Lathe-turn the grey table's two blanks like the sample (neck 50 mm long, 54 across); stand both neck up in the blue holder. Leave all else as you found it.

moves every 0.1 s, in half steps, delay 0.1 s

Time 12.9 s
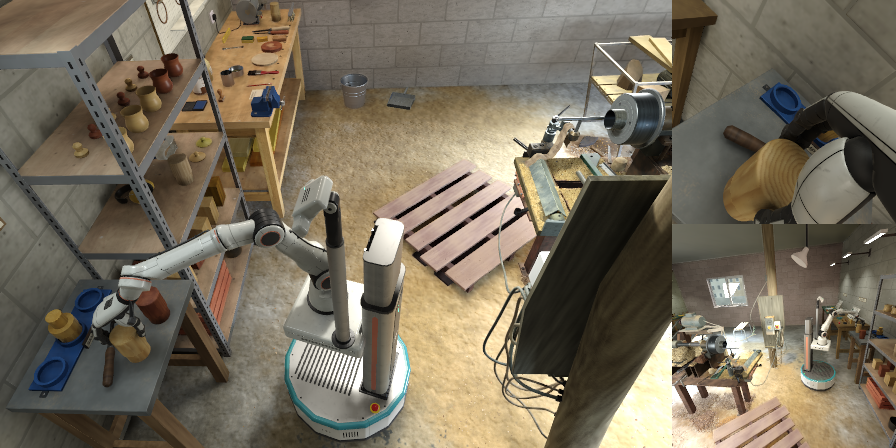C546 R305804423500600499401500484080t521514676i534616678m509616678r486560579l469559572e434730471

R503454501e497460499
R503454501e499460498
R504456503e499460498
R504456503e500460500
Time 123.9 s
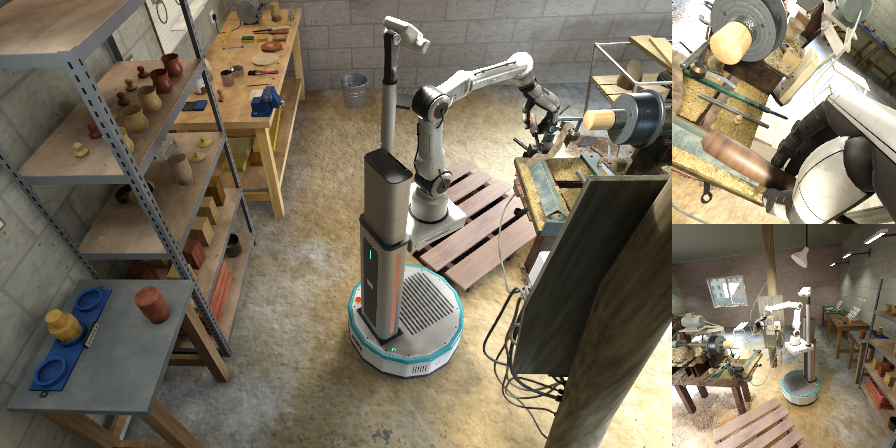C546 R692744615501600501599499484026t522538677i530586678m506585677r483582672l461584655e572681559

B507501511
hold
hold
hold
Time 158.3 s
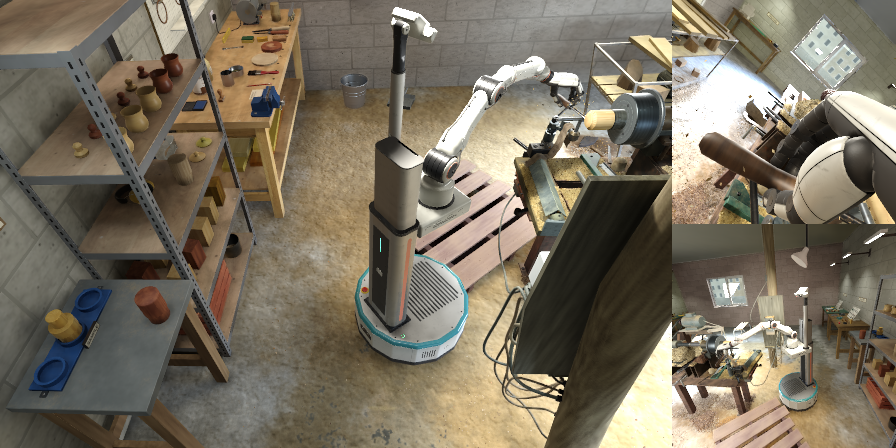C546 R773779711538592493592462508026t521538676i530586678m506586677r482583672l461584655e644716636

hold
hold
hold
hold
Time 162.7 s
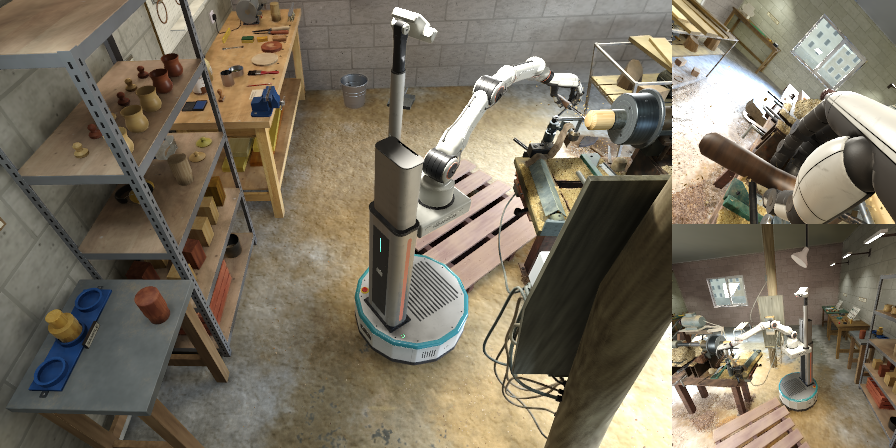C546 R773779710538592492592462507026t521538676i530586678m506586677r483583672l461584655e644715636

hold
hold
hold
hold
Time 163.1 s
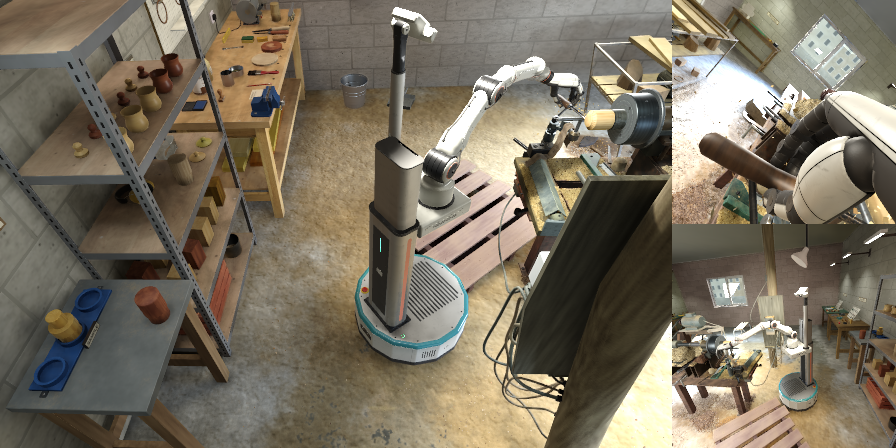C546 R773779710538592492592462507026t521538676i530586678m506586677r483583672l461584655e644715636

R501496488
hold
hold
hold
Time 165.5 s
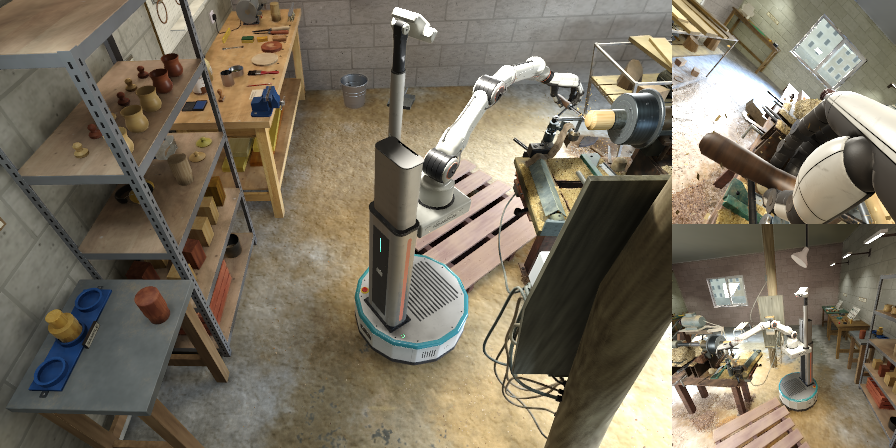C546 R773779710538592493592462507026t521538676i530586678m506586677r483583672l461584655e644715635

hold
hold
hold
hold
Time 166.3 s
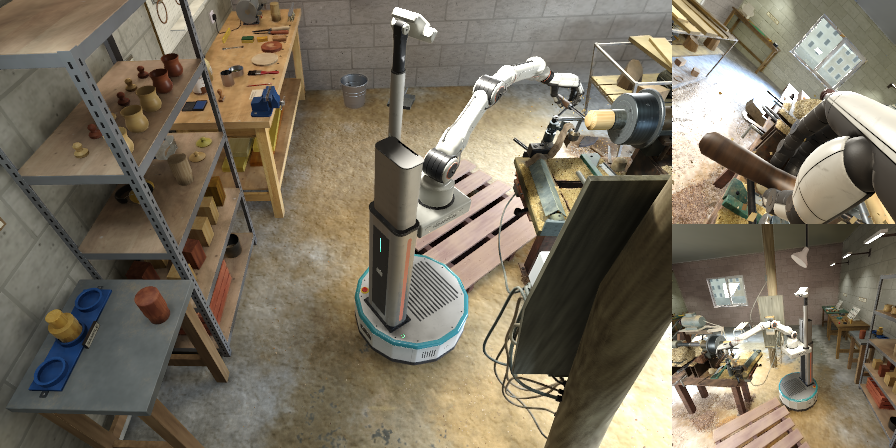C546 R773779710538592493592462507026t522538676i530586678m506586677r483583672l461584655e644715635

R501498488
hold
hold
hold
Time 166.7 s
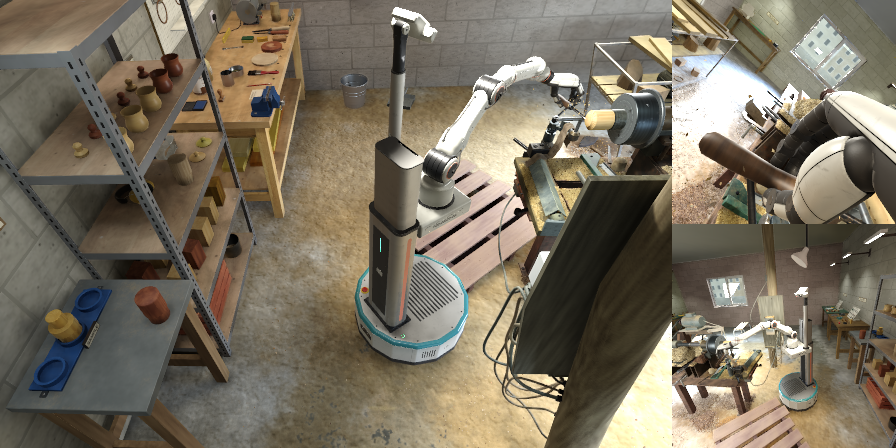C546 R773779710538592493592462507026t522538676i530586678m506586677r483583672l461584655e644715635

hold
hold
hold
hold
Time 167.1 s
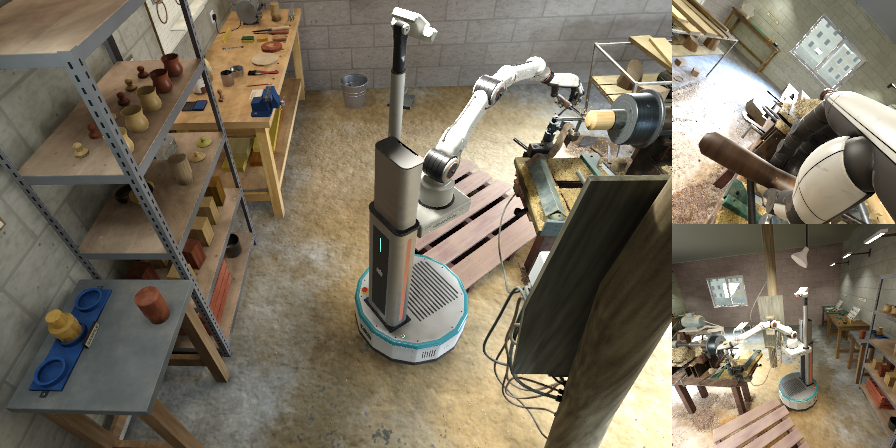C546 R773779710538592493592462507026t522538676i530586678m506586677r483583672l461584655e644715635

hold
hold
hold
hold
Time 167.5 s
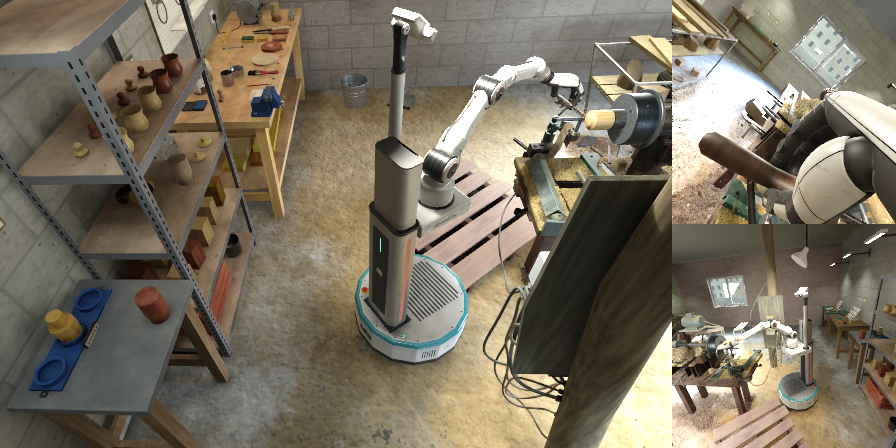C546 R773779710538592492592462507026t522538676i530586678m506586677r483583672l461584655e644715635

R499496489
hold
hold
hold
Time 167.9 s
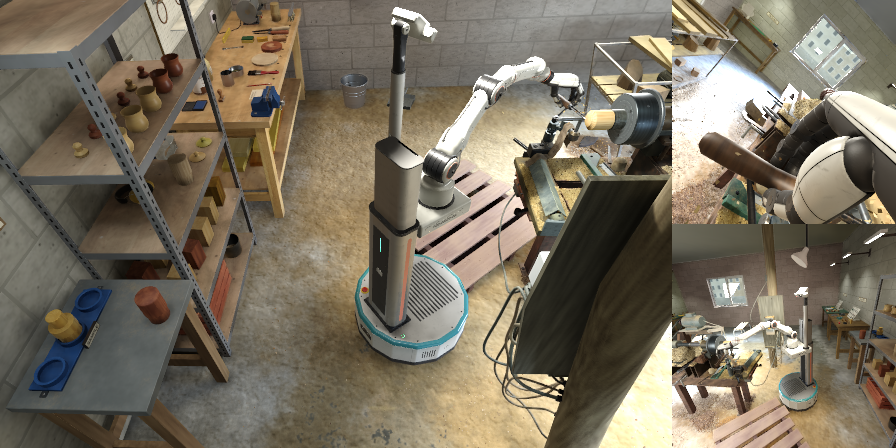C546 R773778710538592493592462507026t522538676i530586678m506586677r483583672l461584655e644715635

hold
hold
hold
R501498488
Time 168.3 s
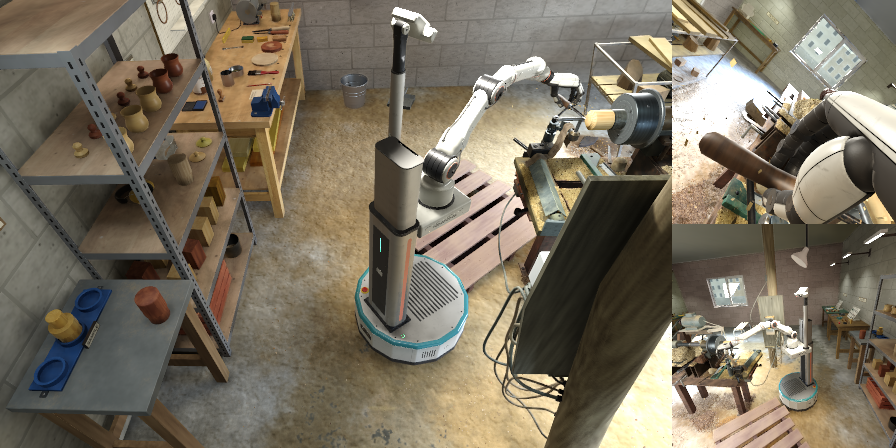C546 R773778710538592493592462507026t522538676i530586678m506586677r483583672l461584655e644715635

hold
hold
hold
hold
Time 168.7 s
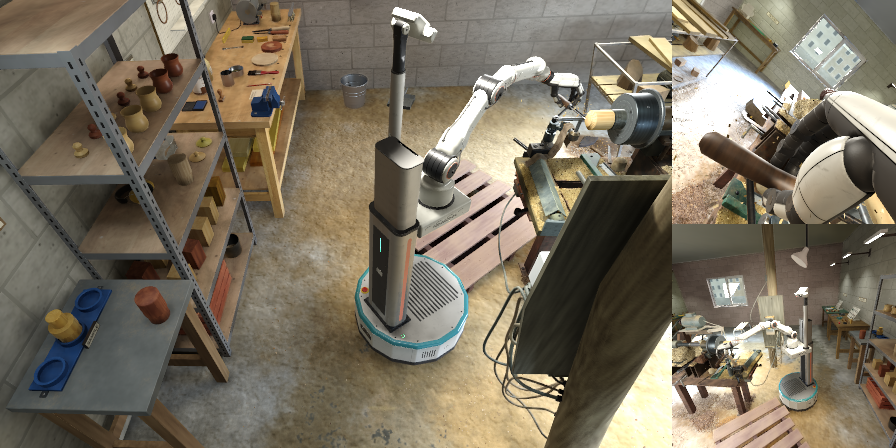C546 R773778710538592493592462507026t522538676i530586678m506586677r483583672l461584655e644715635

hold
hold
hold
hold
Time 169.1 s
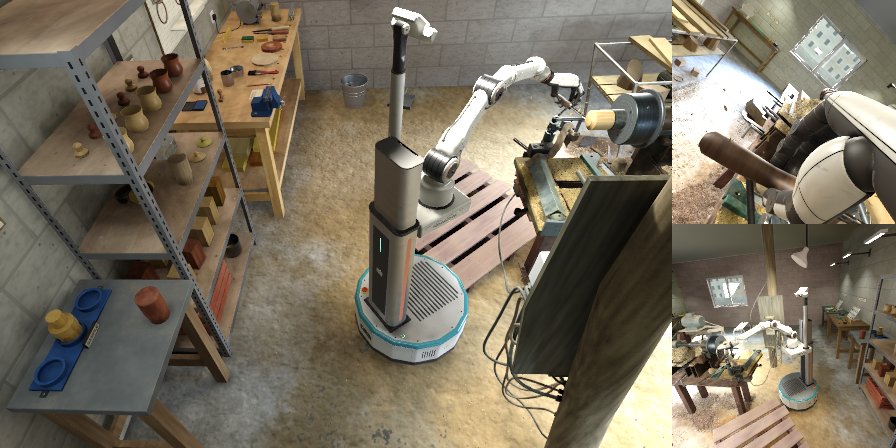C546 R773778710538592493592462507026t522538676i530586678m506586677r483583672l461584655e644715635

hold
hold
R501498488499502498500
hold
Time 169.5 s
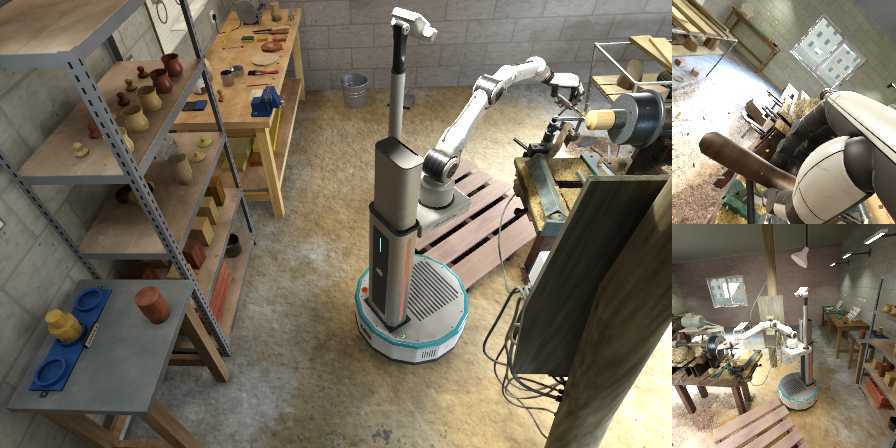C546 R773778709539592493592462507026t522538676i530586678m506586677r483583672l461584655e644715635

hold
hold
hold
hold
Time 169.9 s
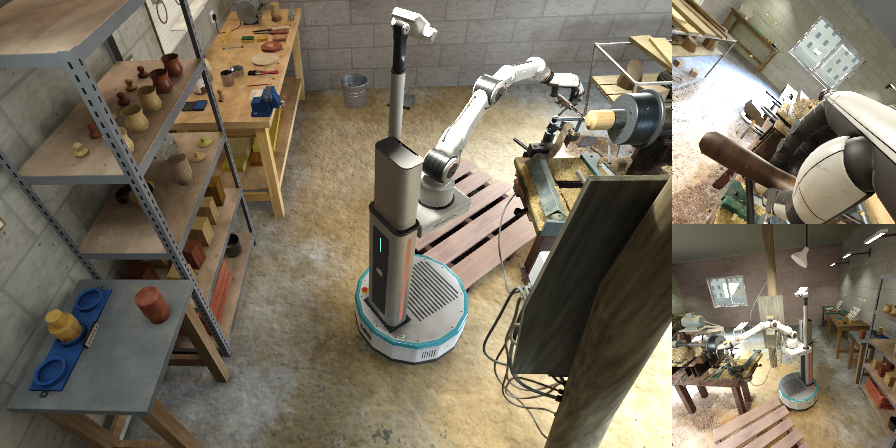C546 R773778709539592492592461507026t522538676i530586678m506586677r483583672l461584655e644715635

hold
hold
hold
hold
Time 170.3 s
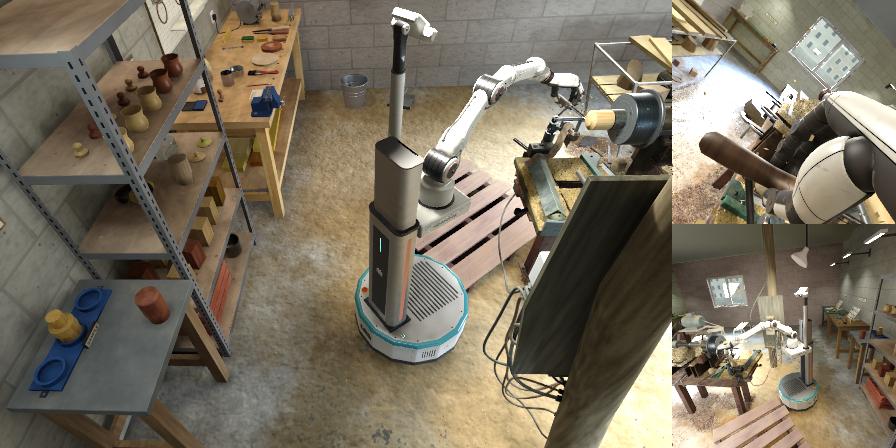C546 R773778709539592492592461507026t522538676i530586678m506586677r483583672l461584655e644715635

R498498496500502500500
R495498503
R495498503
hold
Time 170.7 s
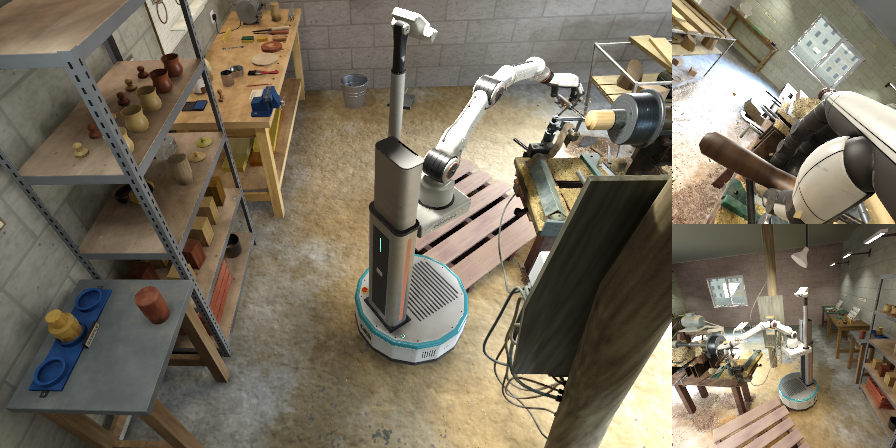C546 R773779710539592492592462506026t522538676i530586678m506586677r483583672l461584655e644715636

hold
hold
hold
hold
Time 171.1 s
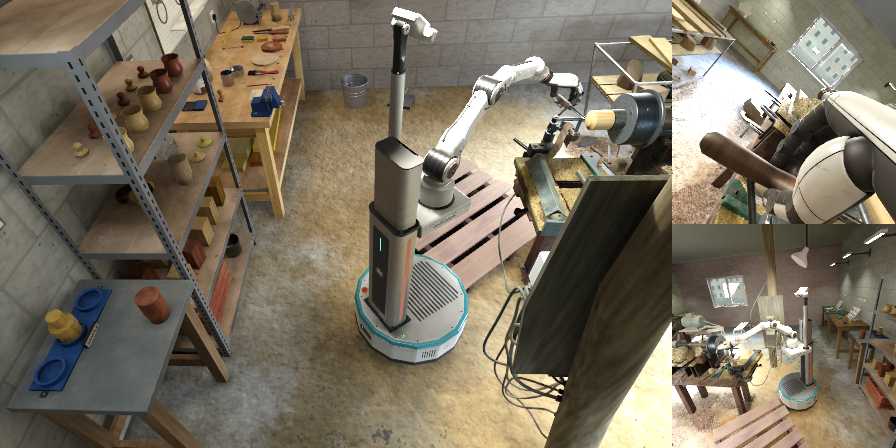C546 R772779710539592492592462506026t522538676i530586678m506586677r483583672l461584655e644715636

hold
R497498499
hold
Rr500498500
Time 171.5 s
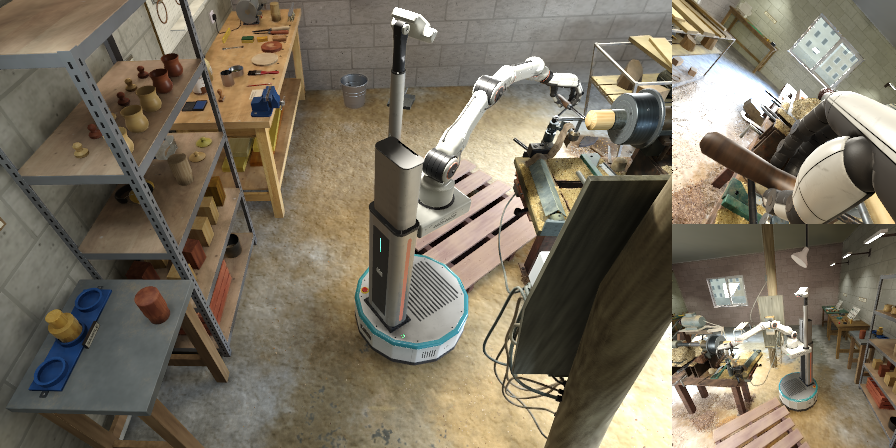C546 R772779710539592492592462506026t522538676i530586678m506586677r483583672l461584655e644716636

R499496498
hold
hold
Rr500497499
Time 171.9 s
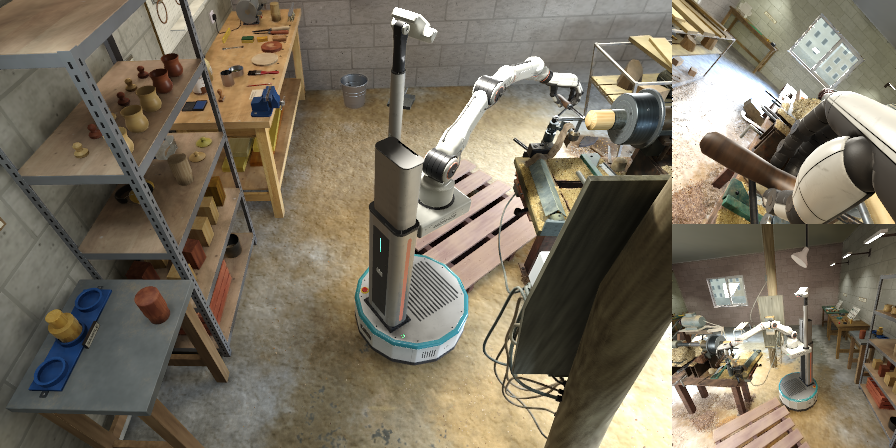C546 R772779711539592492592462506026t522538676i530586678m506586677r483583673l461584655e644716636

R499498498501500502500
R499498503501500506500
R500498509500502509500
R500498513501502511500
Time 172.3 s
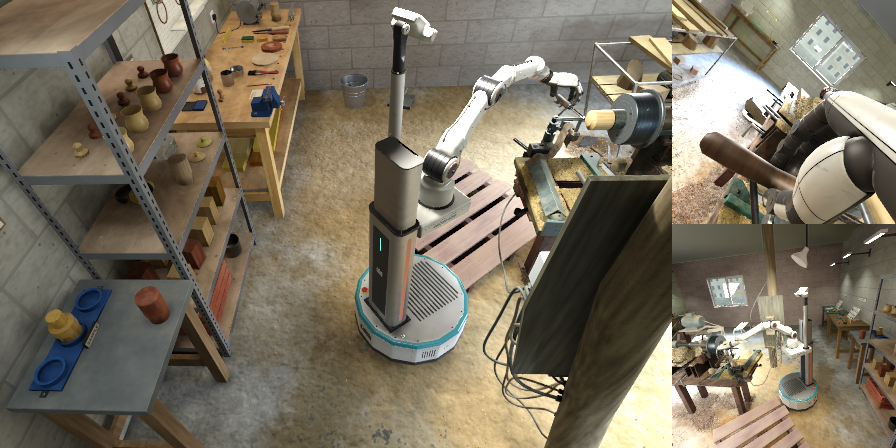C546 R772779711536593492593464506026t521538676i530586678m506586677r482583673l461584655e645718637

R499500516502500513500
R505498509502500508500
R510498502
R512496496
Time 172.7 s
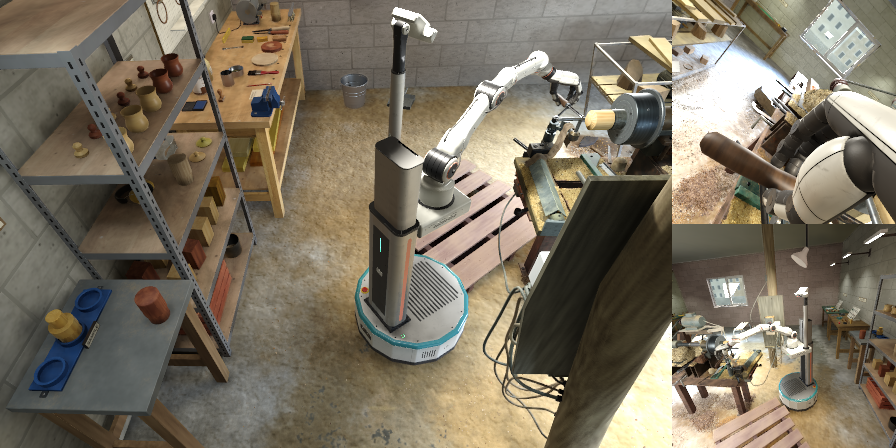C546 R773779714529595492596471505026t522538676i530586678m506586677r482582672l461584655e648725640

R512496496
R512496496
R512498496
R513496495
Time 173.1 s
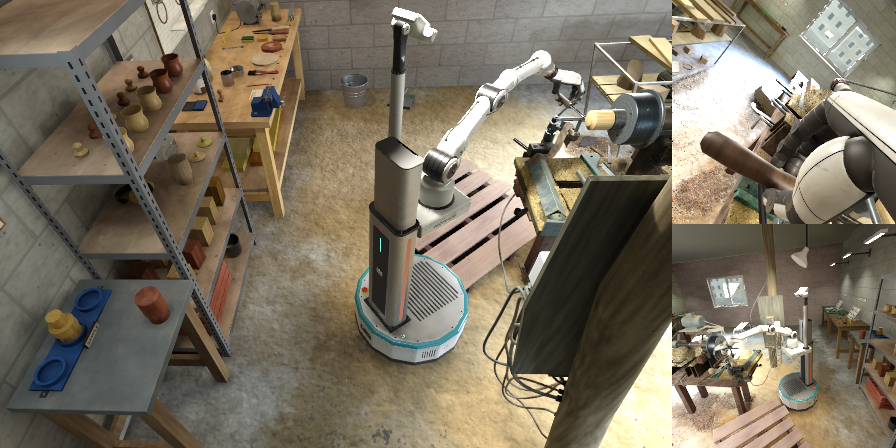C546 R776779714529595492596471505026t522538676i530586678m506586677r482582672l461584655e650728641

R513496495
R509496495
R505496497
R503498496
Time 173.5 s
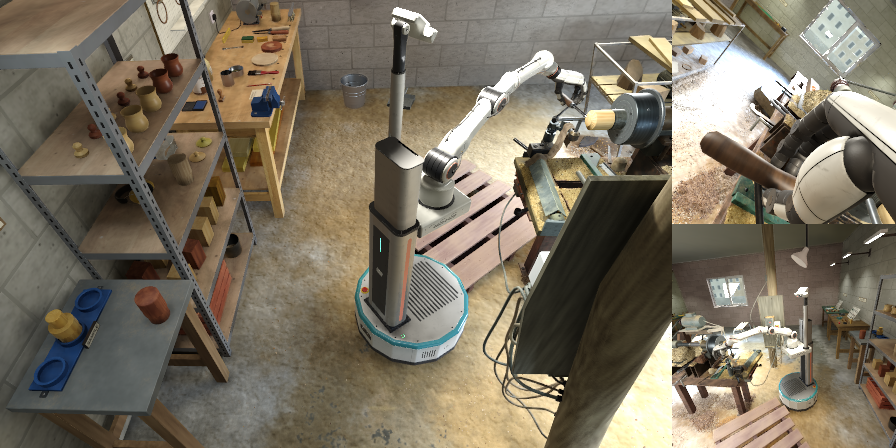C546 R778779714529595492596471505026t522538676i530586678m506586677r482582672l461584655e652732641

hold
hold
hold
hold
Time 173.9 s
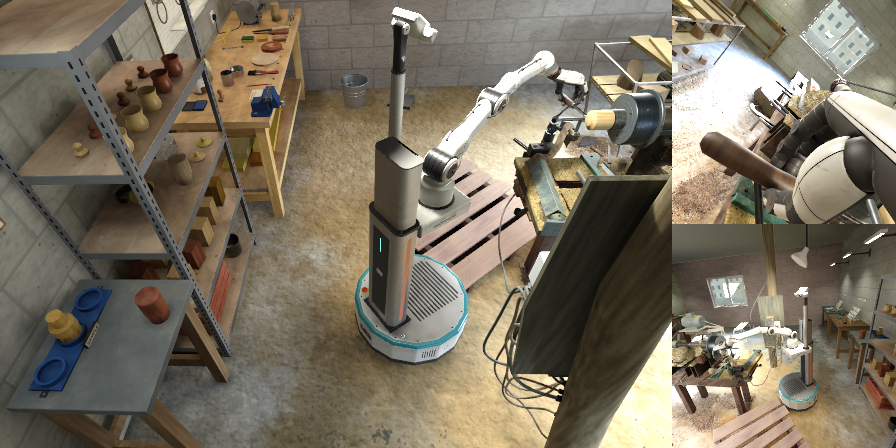C546 R779779714530595492595471505026t522538676i530586678m506586677r482582672l461584655e652732641

R498496496501500502500
hold
R498498496500500500500
hold
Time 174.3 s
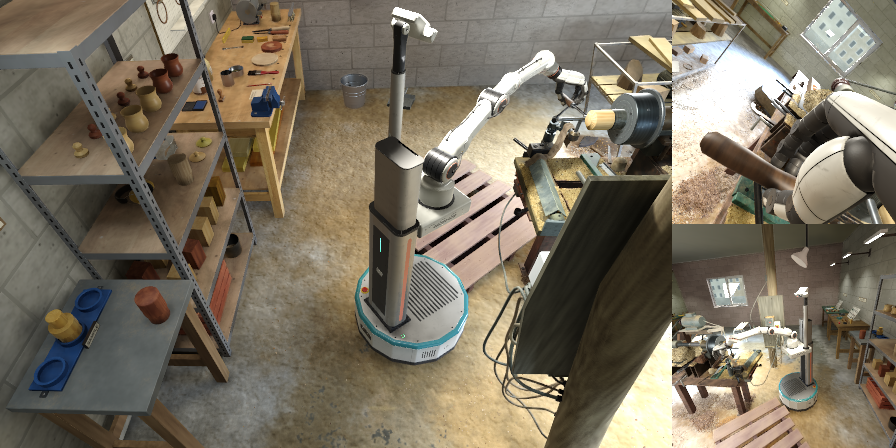C546 R779779714529595492596472505026t522538676i530586678m506586677r482582672l461584655e652733641

hold
hold
R498494492
R498494487500498500500
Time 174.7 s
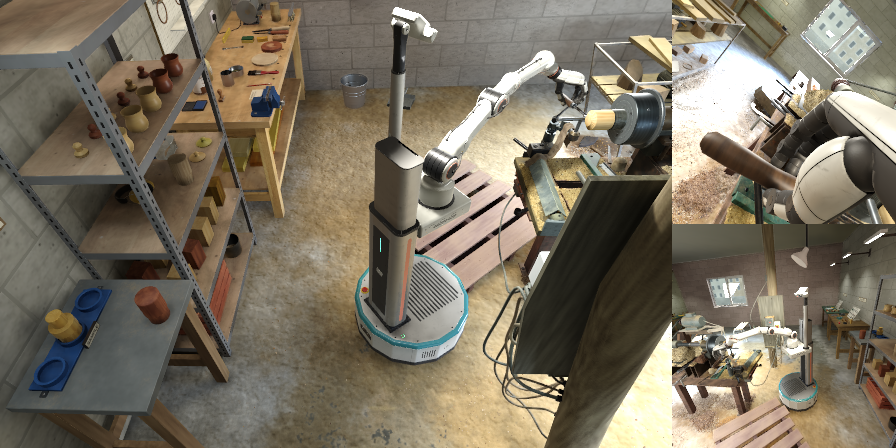C546 R779779714529595492596471505026t522538676i530586678m506586677r482582672l461584655e652733641

hold
hold
R499498494
hold
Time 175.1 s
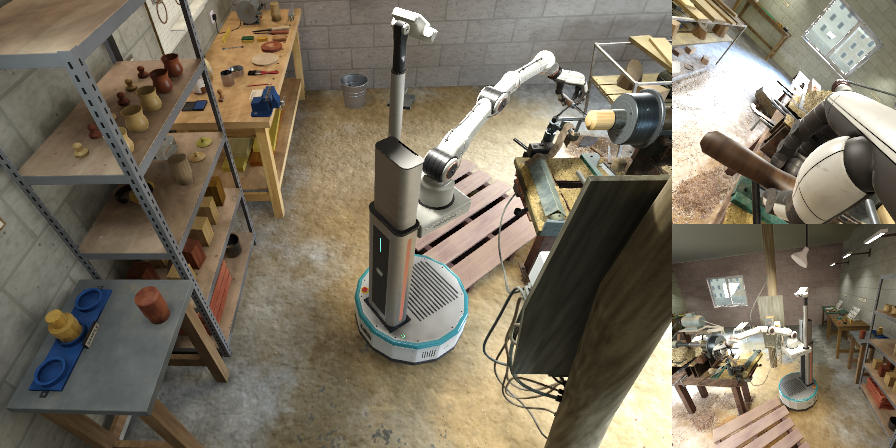C546 R778779713529595492596471506026t522538676i530586678m506586677r482582672l461584655e652730640

hold
hold
hold
hold
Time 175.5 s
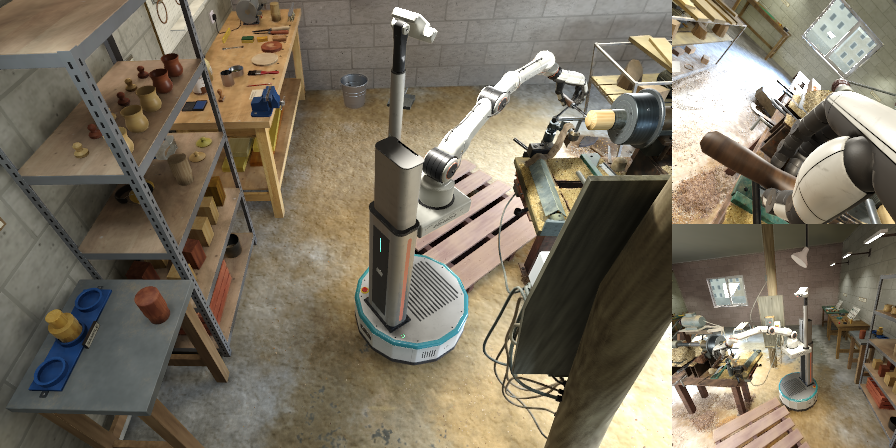C546 R778779713529595492596471506026t522538676i530586678m506586677r482582672l461584655e652730640

Rt498527492i499484494r501497499
R500496491
hold
R500494491
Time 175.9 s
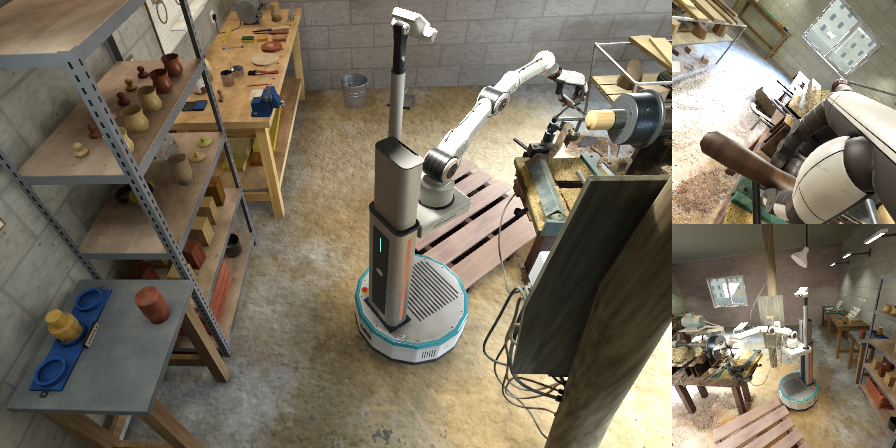C546 R778779713529595492596471506026t522538677i530586678m506585677r483582672l461584655e652730640

hold
hold
R500496491
hold
